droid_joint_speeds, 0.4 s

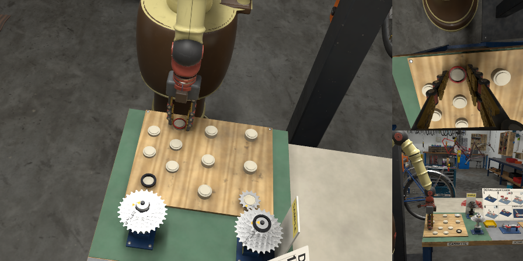R joints -3 9 41 108 0 22 6, 460 25 26, 0 0 -100, 5 100 0, 42. Torso joints 266. Base. Camera 1315 48 1023, -64 2 -77, -8 99 10

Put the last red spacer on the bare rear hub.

[0.00, -0.03, -0.03, 0.01, -0.01, 0.05, 0.01, 0.75, 0.000, 0.000, 0.000, 0.000]
